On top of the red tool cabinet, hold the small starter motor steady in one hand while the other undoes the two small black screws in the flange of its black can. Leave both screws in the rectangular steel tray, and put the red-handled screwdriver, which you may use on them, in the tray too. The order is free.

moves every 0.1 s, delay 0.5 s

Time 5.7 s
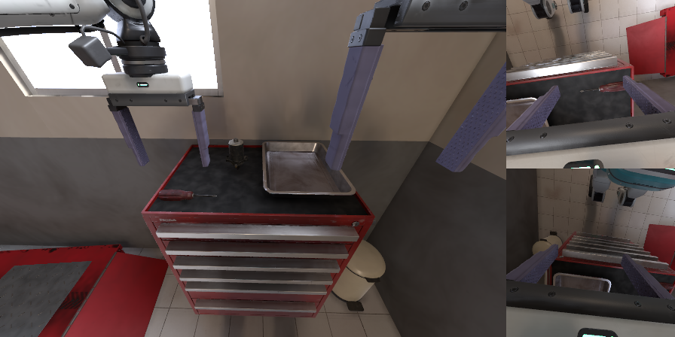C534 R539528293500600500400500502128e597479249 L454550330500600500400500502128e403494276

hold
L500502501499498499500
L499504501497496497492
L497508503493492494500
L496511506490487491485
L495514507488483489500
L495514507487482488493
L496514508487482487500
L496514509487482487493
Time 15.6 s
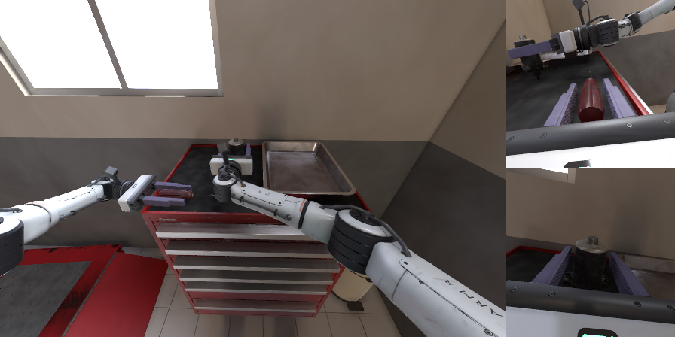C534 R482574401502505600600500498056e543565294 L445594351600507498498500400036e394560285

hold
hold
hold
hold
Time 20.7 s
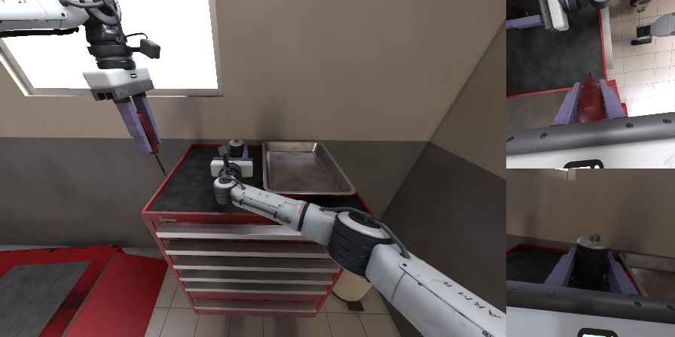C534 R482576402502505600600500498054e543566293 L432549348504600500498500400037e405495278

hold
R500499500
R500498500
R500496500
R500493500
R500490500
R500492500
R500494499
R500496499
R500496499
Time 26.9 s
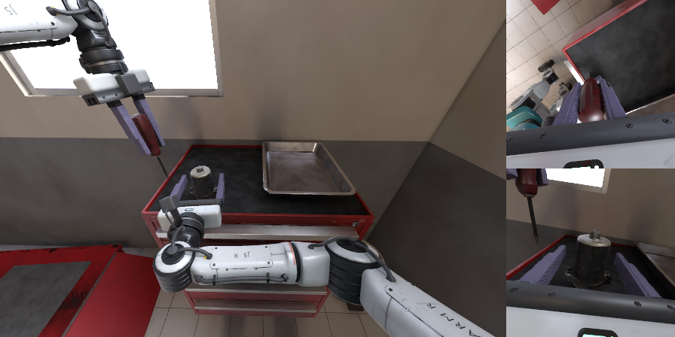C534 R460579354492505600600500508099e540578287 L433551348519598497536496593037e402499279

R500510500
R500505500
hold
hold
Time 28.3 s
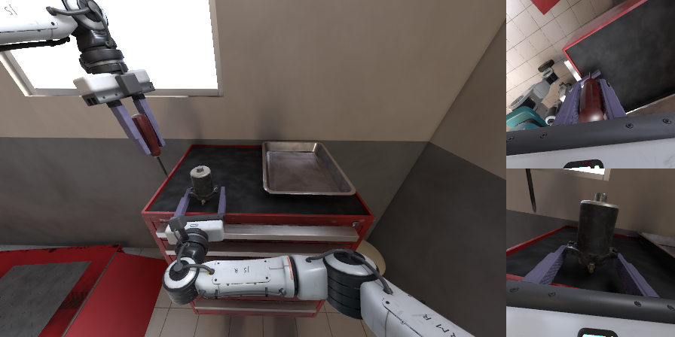C534 R460590354492505600600500508092e540582285 L433551348519598497536496593037e402499279

R500500500500500500497
hold
R500500500500500500497
hold
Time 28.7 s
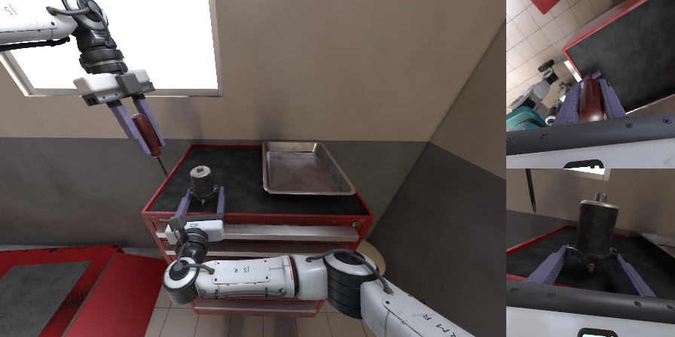C534 R460590354492505600600500508086e540582285 L433551348519598497536496593037e402499279

R500500500500500500497
hold
R500500500500500500497
hold
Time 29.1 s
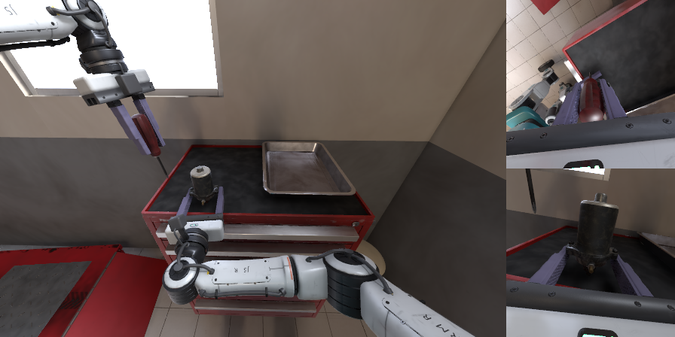C534 R460590354492505600600500508080e540582285 L433551348519598497536496593037e402499279

R500500500500500500497
hold
R500500500500500500497
hold
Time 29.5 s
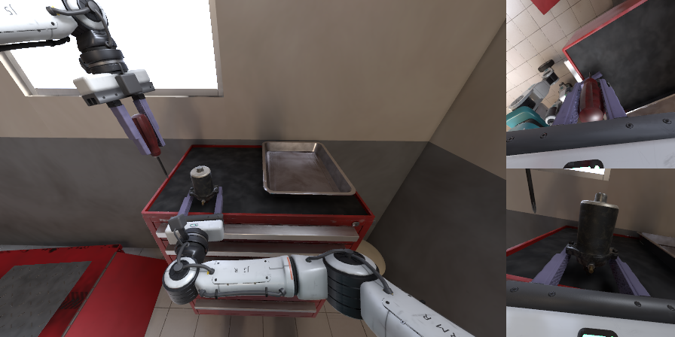C534 R460590354492505600600500508074e540582285 L433551348519598497536496593037e402499279

R500499500500500500497
hold
R500500500500500500497
hold
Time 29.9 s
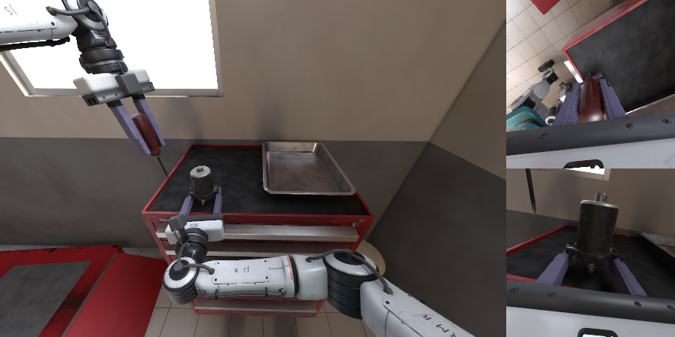C534 R460590354492505600600500508068e540582285 L433551348519598497536496593037e402499279

R500500499500500500497
hold
R500500500500500500497
hold
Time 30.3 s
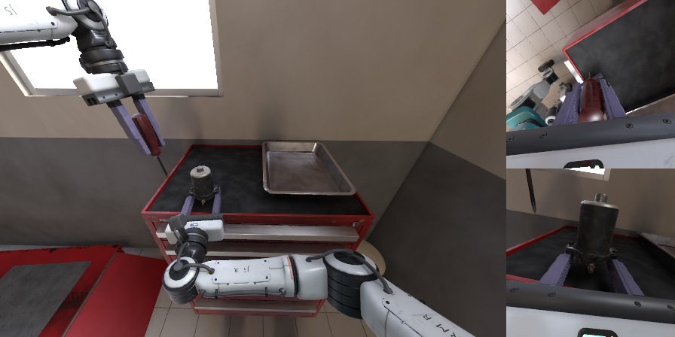C534 R460590354492505600600500508062e540582285 L433551348519598497536496593037e402499279

R500500500500500500497
hold
hold
hold
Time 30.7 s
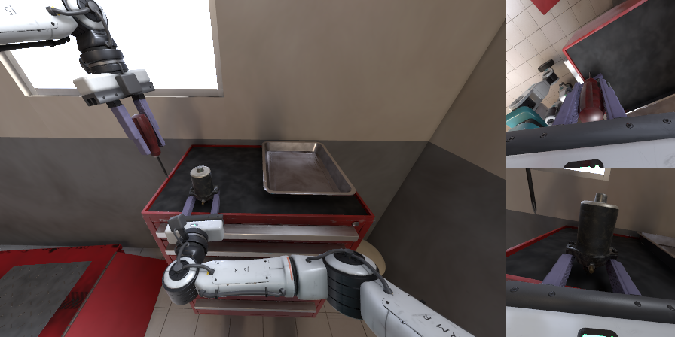C534 R460590354492505600600500508056e540582285 L433551348519598497536496593037e402499279

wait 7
R500500501
hold
hold
R500500500501500500496
R500500500501500500509
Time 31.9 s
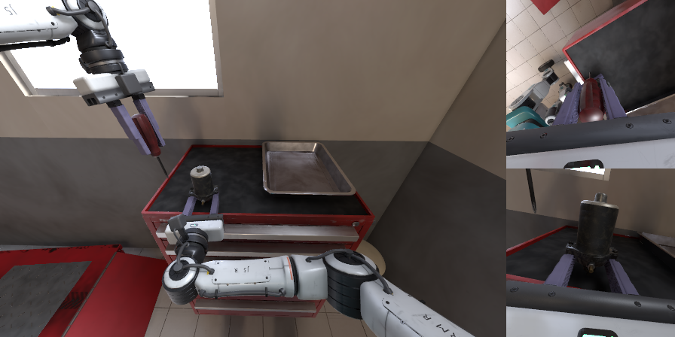C534 R460590354492505600600500508055e540582285 L433551348519598497536496593037e402499279

R500499500501500500500
R500498500502500500500
hold
R500497500502500501500
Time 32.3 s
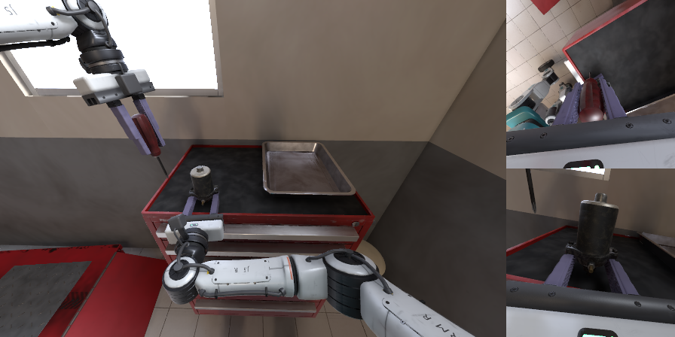C534 R460590354492505600600500508055e540582285 L433551348519598497536496593037e402499279

R500497500502500501500
R500497500502500500500
hold
hold
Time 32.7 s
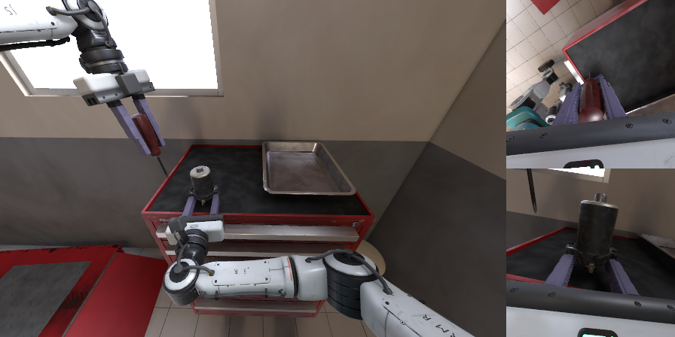C534 R460590354492503600600500508055e540582285 L433551348519598497536496593037e402499279

hold
hold
R500498500
hold
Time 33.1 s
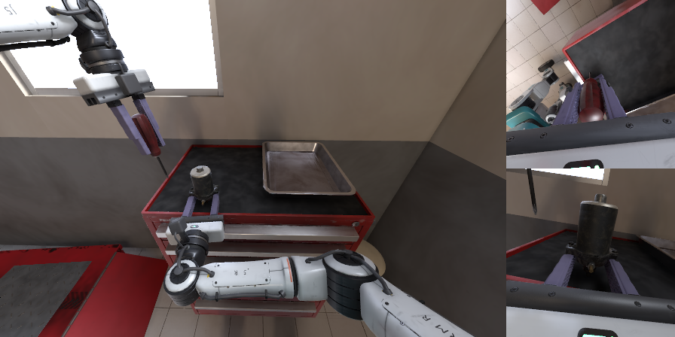C534 R460589354492501600600500508055e540582284 L433551348519598497536496593037e402499279

R500498499
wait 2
R500499500500500500490 L504500500
L508502500
L514504499
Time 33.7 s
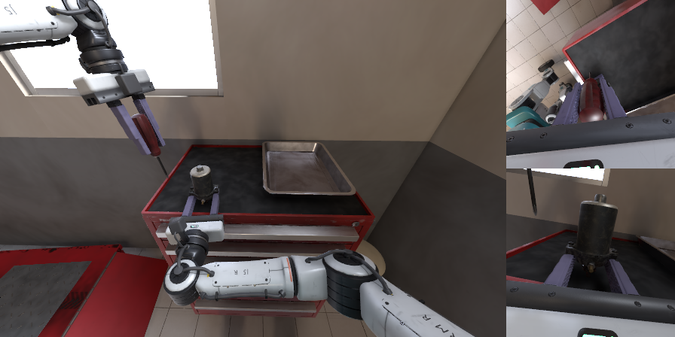C534 R460589354492501600600500508055e540582285 L433551348519598497536496593037e402499279

L519505499
L521506500
L521507499
L518507499
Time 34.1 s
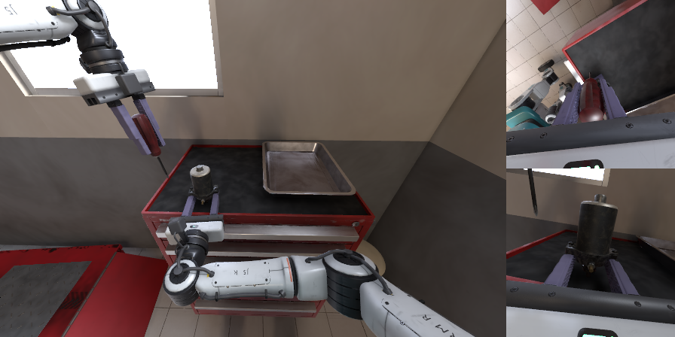C534 R460589354492501600600500508055e540582285 L434551348519598497536496593037e402499279

L514507499
L509507500
R500500500 L505506500
L502504500
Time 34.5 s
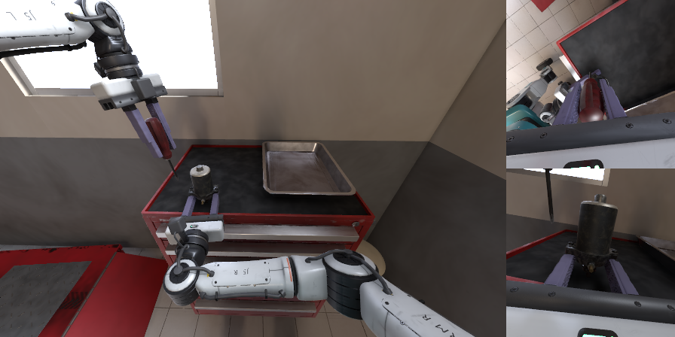C534 R460589354492501600600500508055e540582285 L442554348518598497536496593037e405499280

R500500499 L501502500
R500500499
L500500499
hold
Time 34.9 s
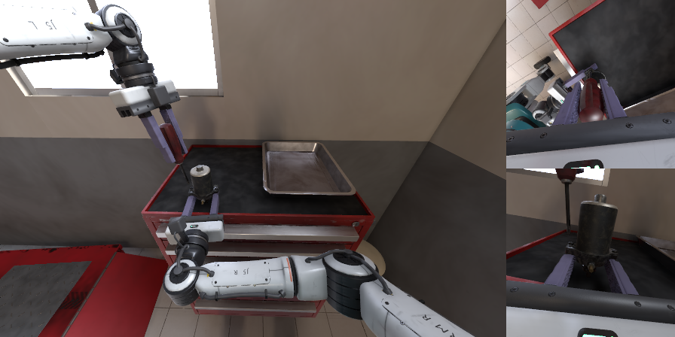C534 R460589354492501600600500508055e540582284 L448557348518598497536496593037e406499281

hold
L500500500
L501502499
L501503499
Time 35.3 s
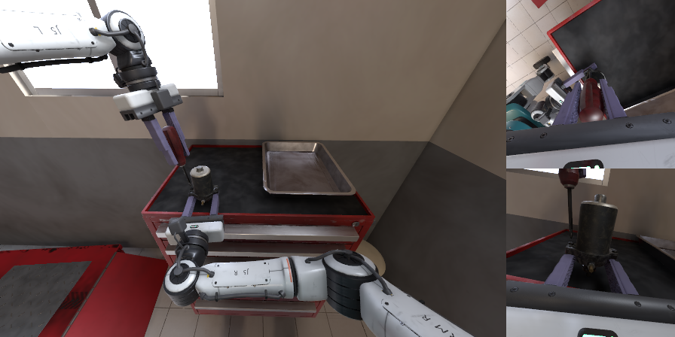C534 R460590354492501600600500508055e540582284 L448558348519598497536496593037e406499281

L500502499
L500501499
L500501500
L500502500
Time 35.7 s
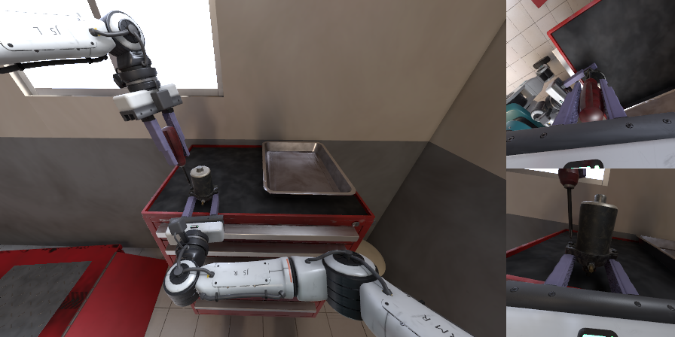C534 R460590354492501600600500508055e540582284 L448559348519598497536496593037e405500281

L501503500
L501503499
L501503499
L500503500
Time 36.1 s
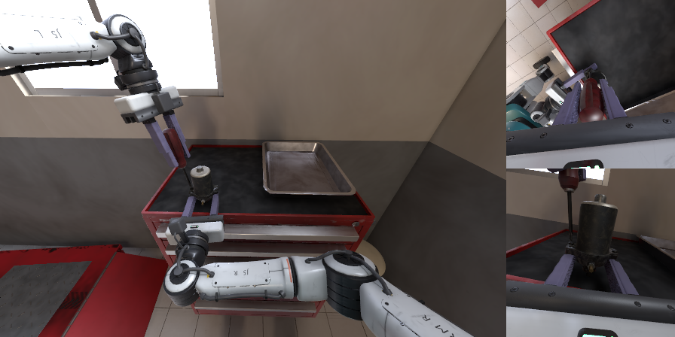C534 R460590354492501600600500508055e540582284 L448560348519598497536496593037e405500281

hold
hold
hold
L501503500500500500508
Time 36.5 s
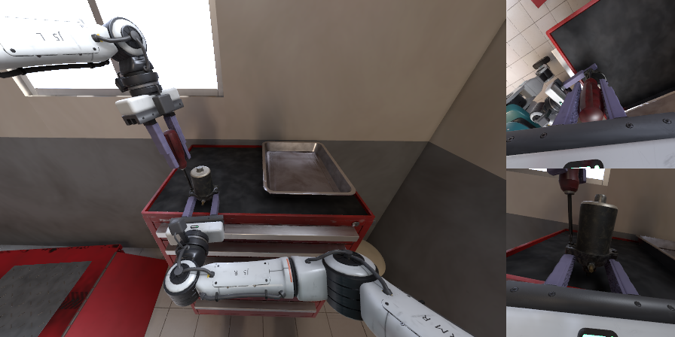C534 R460590354492501600600499508055e540582285 L448560348518598497536496593037e405500281

hold
hold
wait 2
L500503500500499500500
L500505500500494501500
